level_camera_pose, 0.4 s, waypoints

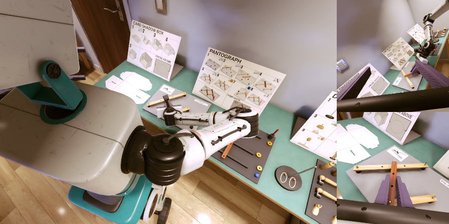R -35 775 580, -9 64 76, 99 0 11, 17. L -392 442 570, 96 19 19, 12 32 -94, 128. Base. Camera 835, -4 82 56, 100 4 0
R491694395491564576599500511017 L402611392596519519512532406128 B500500500

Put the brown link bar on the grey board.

R491695395491564576599500511000 L402611392596519519513532406128
